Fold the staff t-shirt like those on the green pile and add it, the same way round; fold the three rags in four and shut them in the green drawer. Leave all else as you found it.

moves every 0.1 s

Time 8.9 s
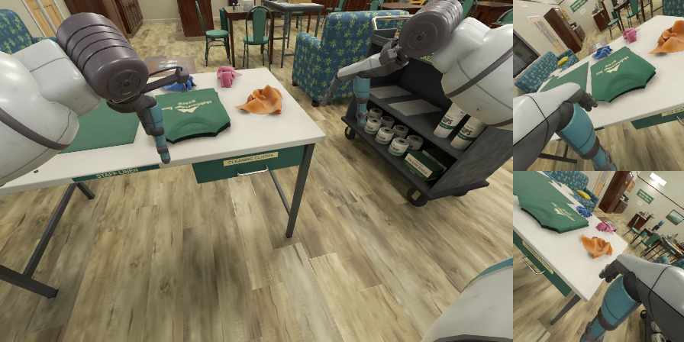C545 R562578395499600500451500587119t521486652i530630654m506630655e653562299 L432581359500600500549500413119t522514652i530370654m506370654e364553259 E471544

hold
E510497
E534490
E568479
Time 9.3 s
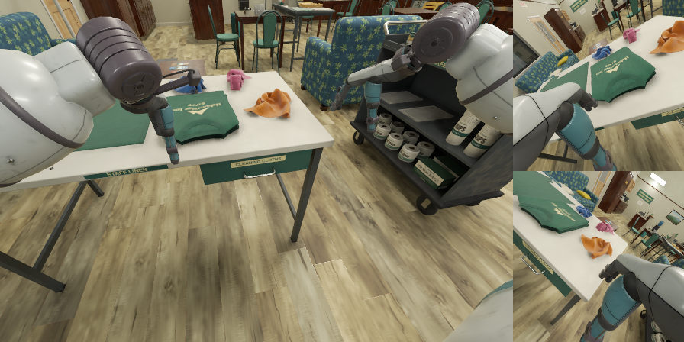C544 R569578392499600500454500589119t521486652i530630654m506630655e656562292 L438581361500600500546500411119t522514652i530370654m506370654e365554264 E473544

E600469
E622463
E628461
E618464
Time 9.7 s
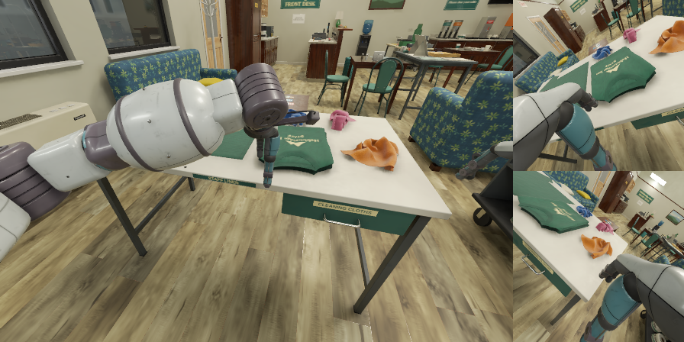C535 R640581331499600500506500600119t521486652i530630654m506630655e665565201 L511584372500600500494500400119t522514652i530370654m506370654e399557325 E503534

E591472
E555483
hold
hold
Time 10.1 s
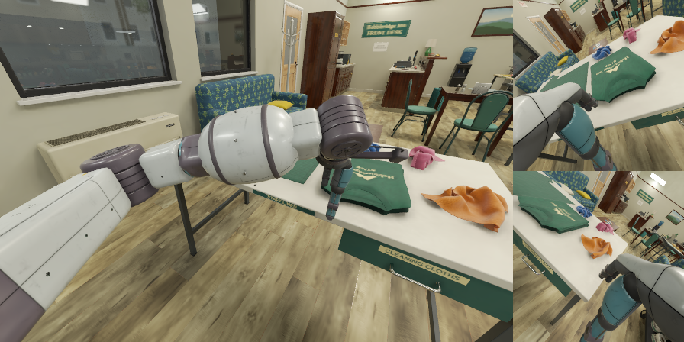C530 R660583292499600500530500595119t521486652i530630654m506630655e652567160 L546585363500600500470500405119t522514652i530370654m506370654e426558345 E518530

hold
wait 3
L500499500
R500496500e500499500 L500496500e503506498
R500490500e500495501 L500490500e506511496
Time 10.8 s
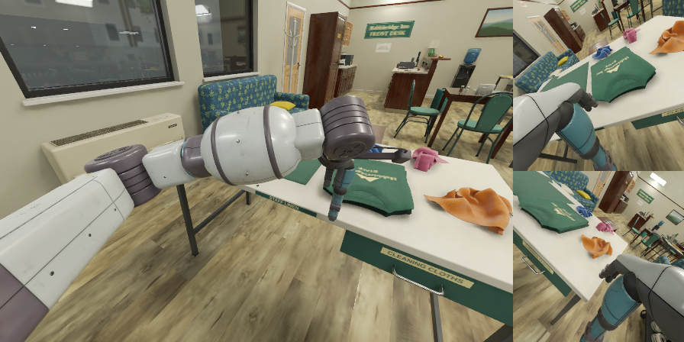C530 R661583291499600500531500595119t521486652i530630654m506630655e652567159 L547585363500600500469500405119t522514652i530370654m506370654e427560345 E518530

R500484500e500489500 L500485500e507508495
R500480499e500484500 L500480499e507503494
R500476499e500479500 L500476499501500500500e508499493
R500472500e501476500 L500472500e509495493
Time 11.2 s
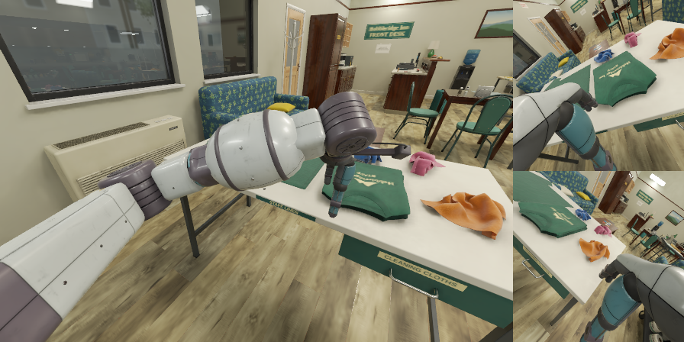C530 R661581293499600500531500595119t521486652i530630654m506630655e653568162 L547584364500600500469500405119t522514652i530370654m506370654e430569345 E518530

R500475500501500500500e500476500 L500475500e507491494
R500477500e500477499 L501477500e506489495
R500481500e500480500 L500481500e504489495
R500480500e500480501 L500480500e504489495
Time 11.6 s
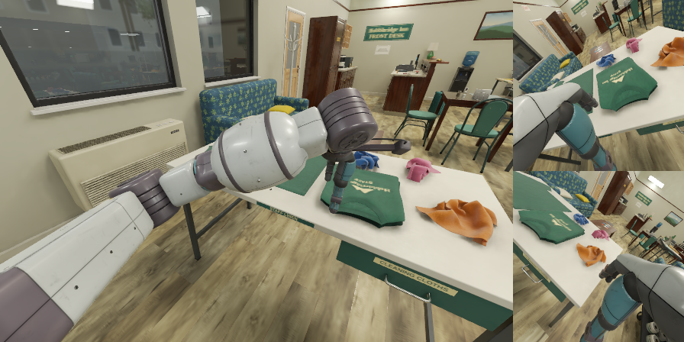C530 R662580295499600501531499595119t521486652i530630654m506630655e653568164 L548583367500600501469500405119t522514652i530370654m506370654e434574344 E518530

R500479500e500479500 L500479500e504488495
R500477500e500477500 L501477500e505487495
R500478500e500477500 L500478500e504486495
R500478500e500477500 L500478500e504486495
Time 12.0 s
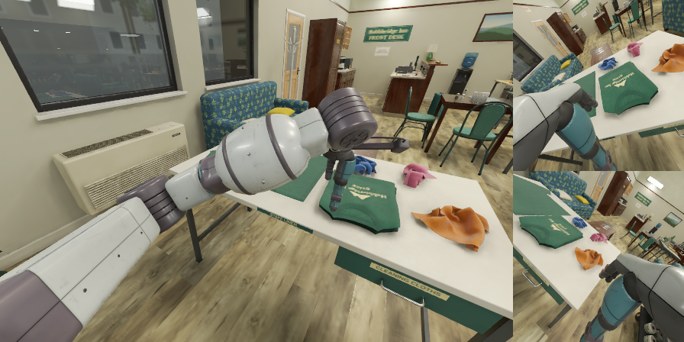C530 R663580298499600501531499595119t521486652i530630654m506630655e654568166 L549583369500600500469500405119t522514652i530370654m506370654e436578344 E518530

R500478500e500478500 L500479500e504486495
R500477500e500477500 L500477500e505486495
R501478500e500477500 L500478500e504486495
R501480500e500478499 L500480500e503487494
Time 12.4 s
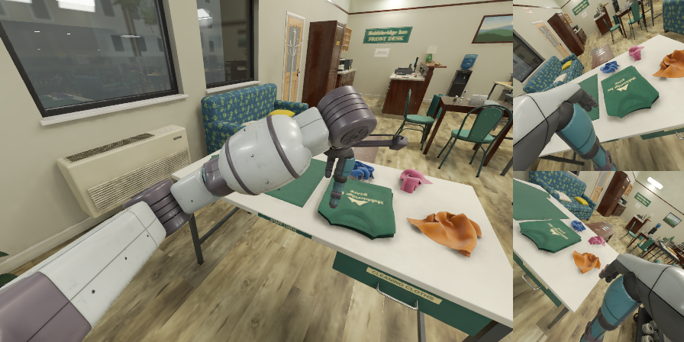C530 R664580300499600501531499595119t521486652i530630654m506630655e655567168 L549583371500600500469500405119t522514652i530370654m506370654e439581345 E518530

R500480500e500478499 L500480500e504487493
R500478500e500476499 L500478500e505487492
R500479500e500476499 L500480500e505488491
R500484499e499478498 L500485500e504491490
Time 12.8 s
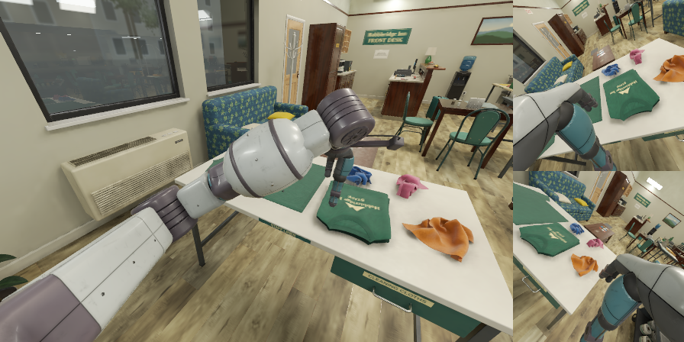C530 R665582303499600501530499595119t521486652i530630654m506630655e656567171 L550584374500600500469500405119t522514652i530370654m506370654e442586344 E518530

R500490500e498482498 L500491500e504494489
R500497500499500500500e499490500 Le505503490
R500501500 L500501500
L501503500499500500500
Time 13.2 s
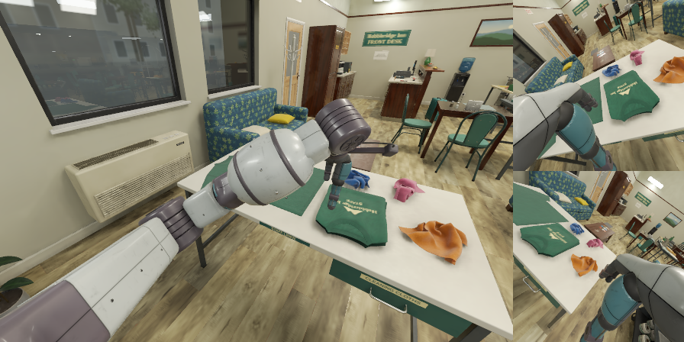C530 R665586306499600500530500595119t521486652i530630654m506630655e656570173 L551589377500600500469500405119t522514652i530370654m506370654e444593343 E518530

R501498501
L500497500
hold
hold
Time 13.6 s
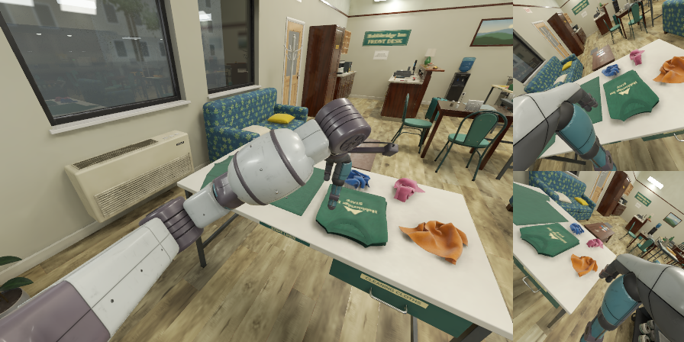C530 R665586306499600500530500595119t521486652i530630654m506630655e656569173 L551589377500600499469500405119t522514652i530370654m506370654e445593343 E518530

B502502499
B505505499
B507508498
B509511497
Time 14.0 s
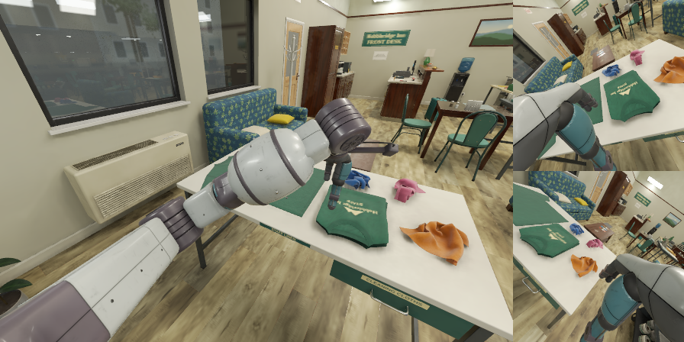C530 R665586306499600501530500595119t521486652i530630654m506630655e656569173 L551589377500600500469500405119t522514652i530370654m506370654e444593344 E518530

B512514496
R499499500 B515516495
B517518495
B519521494
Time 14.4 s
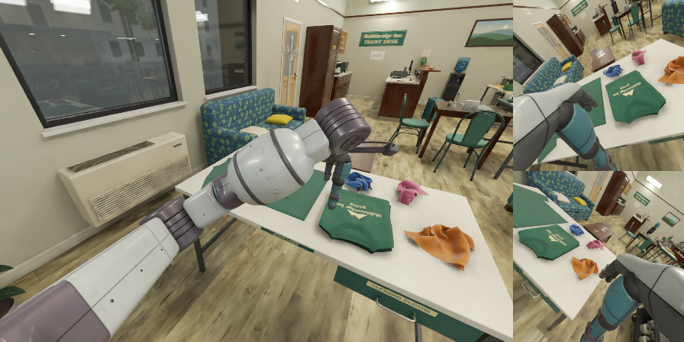C530 R665586306499600501530500595119t521486652i530630654m506630655e656569173 L551589377500600500469500405119t522514652i530370654m506370654e445593343 E518530

B521524493
B523526492
B524527492
B526529492
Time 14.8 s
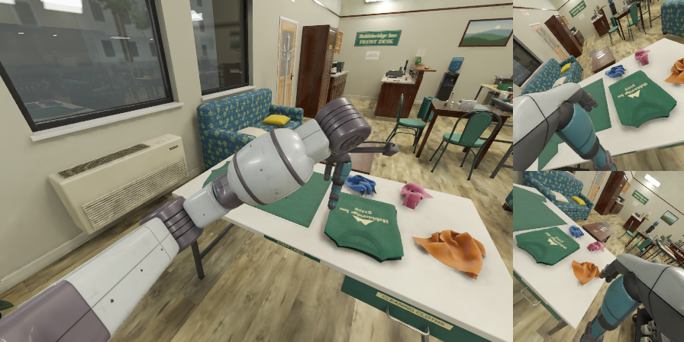C530 R665586306499600500530500595119t521486652i530630654m506630655e656569173 L551589377500600500469500405119t522514652i530370654m506370654e445593343 E518530

B528531491
B530533490
B532535490
B533536490
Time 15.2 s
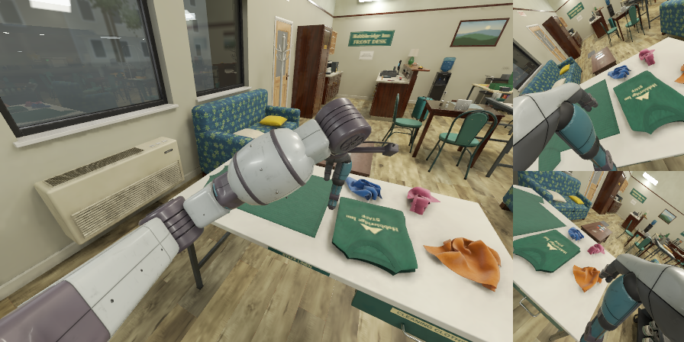C530 R665586306499600501530500595119t521486652i530630654m506630655e656569173 L551589377500600500469500405119t522514652i530370654m506370654e444593343 E518530

B533537489
B534538489
B535539489
B536540489
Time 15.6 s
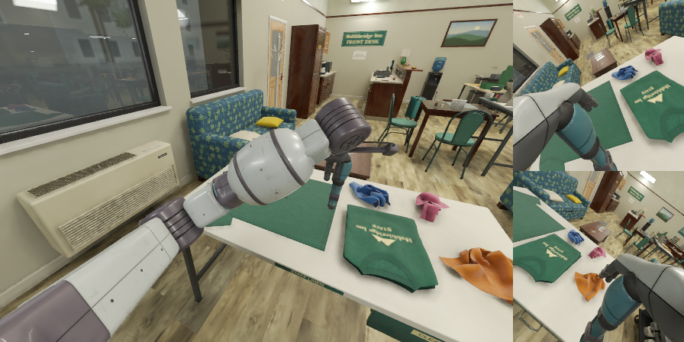C530 R665586306499600501530500595119t521486652i530630654m506630655e656569173 L551589377500600500469500405119t522514652i530370654m506370654e445593343 E518530

B536540488
B536540488
B537540488
B537540489
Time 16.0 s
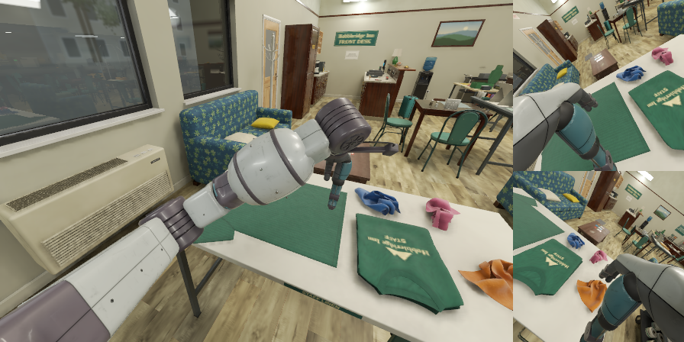C530 R665586306500600500530500595119t521486652i530630654m506630655e656569173 L551589377500600500469500405119t522514652i530370654m506370654e445593343 E518530

B536539489
B535539489
B534538489
B533537489
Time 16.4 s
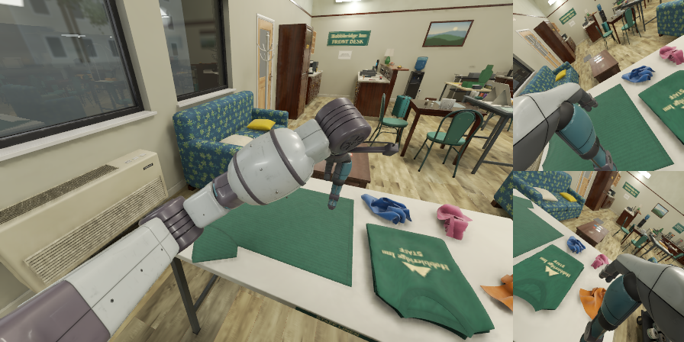C530 R665586305499600500530500595119t521486652i530630654m506630655e656569172 L551589377500600500469500405119t522514652i530370654m506370654e445593343 E518530

B533536489
B532535490
B530534491
B528532491
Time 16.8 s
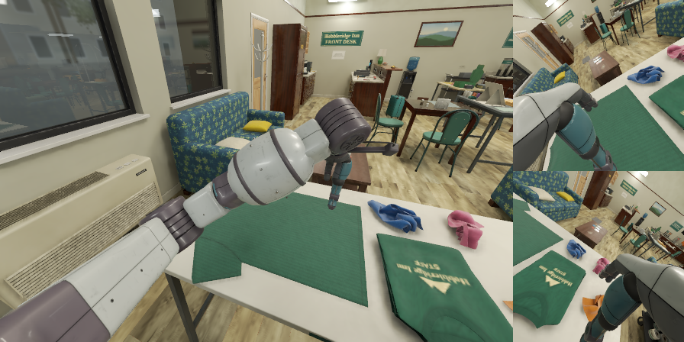C530 R665586305499600500530500595119t521486652i530630654m506630655e656569172 L551589377500600500469500405119t522514652i530370654m506370654e445593343 E518530

B527530491
B526528492
B524526492
B521524493
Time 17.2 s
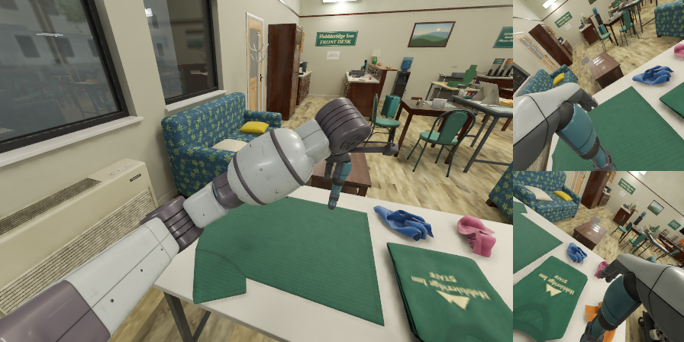C530 R665586306500600500530500595119t521486652i530630654m506630655e656569173 L551589377500600500469500405119t522514652i530370654m506370654e445593343 E518530

B519521494
B517519495
B515517495
B512514496
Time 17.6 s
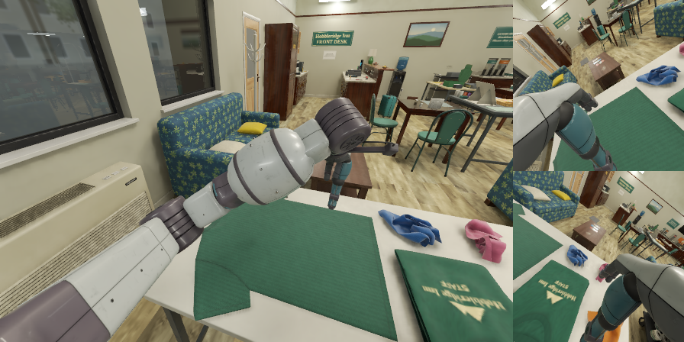C530 R665586306500600500530500595119t521486652i530630654m506630655e656569173 L551589377500600500469500405119t522514652i530370654m506370654e445593343 E518530

B510511497
B508508498
B505506498
hold
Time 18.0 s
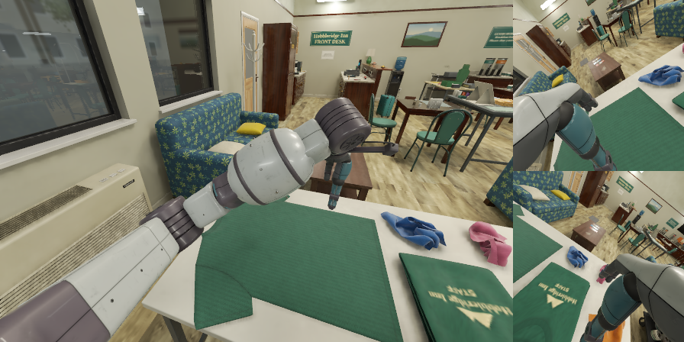C530 R665586305500600500530500595119t521486652i530630654m506630655e656569172 L551589377500600499469500405119t522514652i530370654m506370654e445593343 E518530

hold
hold
hold
hold
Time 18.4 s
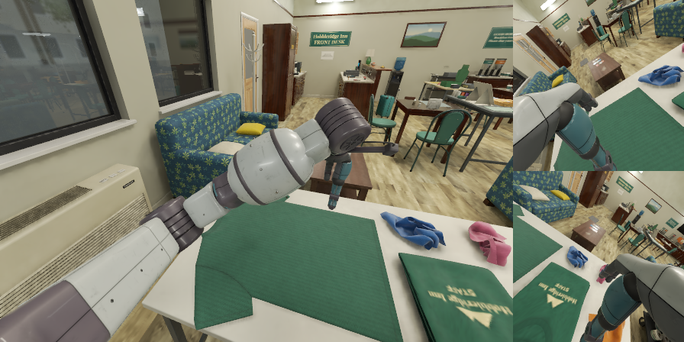C530 R665586306500600501530500595119t521486652i530630654m506630655e656569173 L551589377500600500469500405119t522514652i530370654m506370654e445593343 E518530

hold
hold
hold
hold
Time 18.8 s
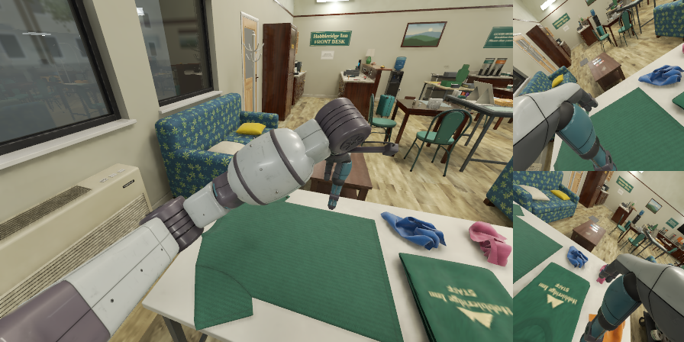C530 R665586306500600500530500595119t521486652i530630654m506630655e656569173 L551589377500600500469500405119t522514652i530370654m506370654e445593343 E518530

E497503
E480517
E454539
E434556
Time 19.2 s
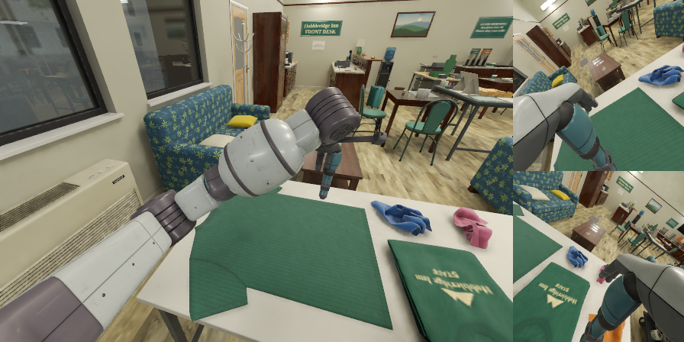C533 R660585317499600500524500597119t521486652i530630654m506630655e660568184 L541587381500600500476500403119t522514652i530370654m506370654e437591340 E514533

E432557
E452540
hold
hold
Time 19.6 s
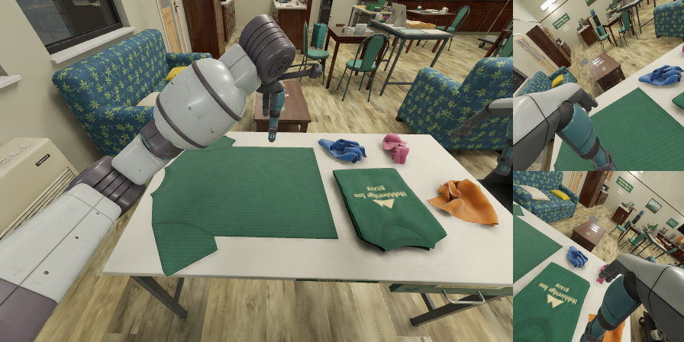C545 R635581354499600500501500600119t521486652i530630654m506630655e666564225 L505584388500600500499500400119t522514652i530370654m506370654e413588324 E501545

hold
hold
hold
hold
R491500498500497500500t500501501i500499501m500498500 L492500493500502500500t500499500i500501500m500502500
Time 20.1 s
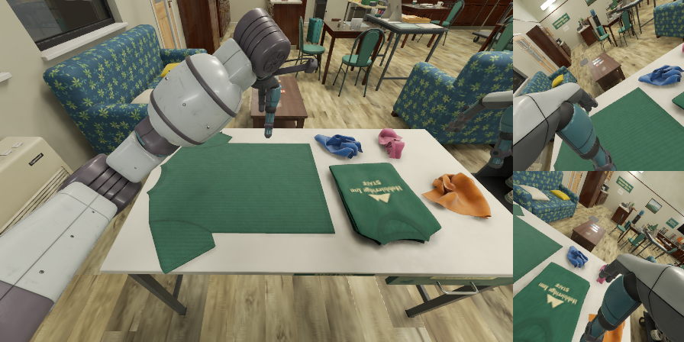C545 R633581356499600500499500600119t521486652i530630654m506630655e666564227 L503583388500600500500500400119t522514652i530370654m506370654e412588324 E500545

R480501496500493500500t500505501i500495501m500495500 L484501485500505500500t500495501i500505501m500505500
R469502493500489500500t500508501i500492501m500492500 L474502477500507500500t500492501i500508501m500509500e468506486
R462503491500487500500t500511501i500491500m500490500 L468503472500509500500t500490501i500510501m500510500e452495483
R460505491500486500500t500512501i500495499m500489500 L466505469500510500500t500489500i500510500m500511500e448494480
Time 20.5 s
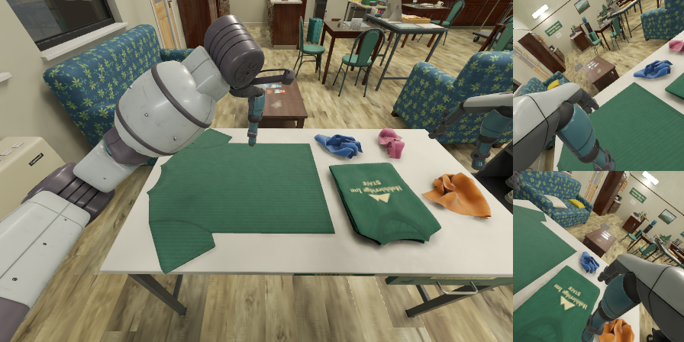C545 R620582353500600501483499598104t521495653i530618657m506621654e666564227 L492585378500600501488501401103t522504653i530381655m506380654e398588318 E500545

R460507491499485500500i500497498m500489500 L467506469499510500500t499489500i500510500m500511500e453501476
R461510492499484500500i500496499m500489500 L468509469499511499500t499489500i500510500m500511500
R463511492500484501500t500501498i500493499m500489500 L468509470499511499500t500489500i500510500m500511500
R462514492500484501500t500504499i500490500m500489500 L468513470499511500500t500489500i500511500m500511500
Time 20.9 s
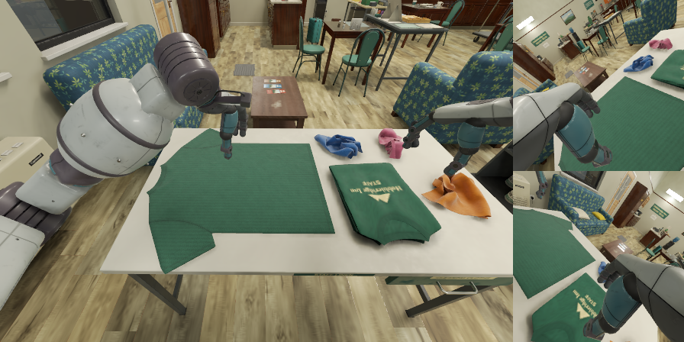C545 R603586350500600501460499592085t522503654i530611655m506607654e666563229 L478588365500600501473501404077t521490653i530394655m506394654e379591306 E500545

R462515492499483501500t500508500i500489500m500488500 L469514470499511500500t500489500i500511500m500511500
R464516493499483500500t500510500i500489500m500488500 L471516471499511500500t500490500i500511500m500511500
R465519493499483501500t500511500i500489500m500495500 L472517472499512500500t500499500i500501500m500501500
R467520493500483501500t500510500i500495500m500496500 L474519472499512500500t501492499i500506499m500503499
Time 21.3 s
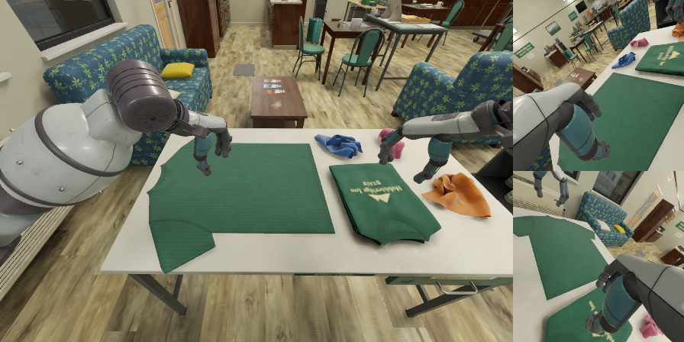C545 R587593347500600500438500579061t522514653i530597655m506595654e664571235 L466595352500600501456501410059t521482653i530403655m506403654e362593290 E500545

R468521493500483500500t500510500i500495500 L475520473499511500500t500501500i500503500m500502500e469506458
R470522494499483500500t500500499i500498500m500498500 L477521474499511500500t500497500m500504500
R471524495499483500500t500507499i500491499m500496499 L478522475499512500500t500496500i500503500m500501500
R473524496500484500500t500501500i500498500m500499500 L480522477499512500500t501486498i500509498m500504499
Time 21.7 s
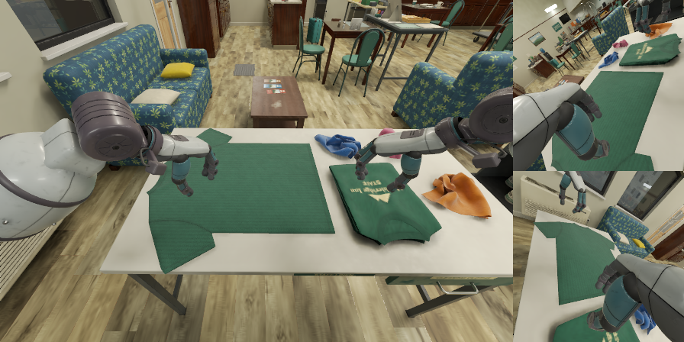C545 R574603344500600500420500560050t522521653i530591654m506592654e659582242 L456604341499600501442500419050t522477653i530408655m506406654e349593272 E500545

R474525495500484500500t500501500 L482524478499511499500t500499500i501500500m500501500
R476526495499483500500t500501500 L484524478500511499500i500497500
R478526496499483500500t500501500m500501500 L486525479500511500500
R480527497500483500500 L488525480499511500500
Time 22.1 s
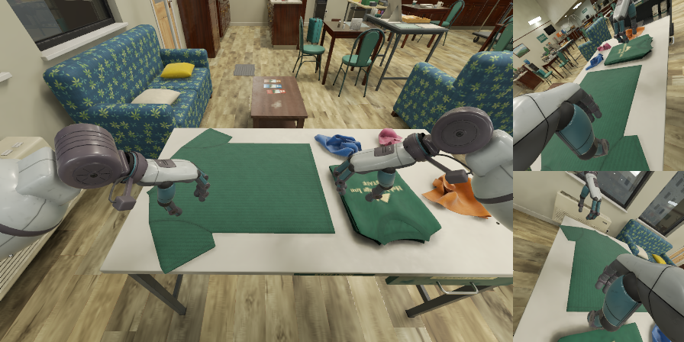C545 R564614342500600500408500539050t522522653i530593655m506593654e653592248 L449614332500600501429500430049t521477653i530407654m506407654e339588255 E500545

R481528497500483500500 L489527480499511500500
R482532497499485500500 L490531481500510500500
R482536497499486500500 L491536481500508499500
R484540497500488500500 L492540483499506499500
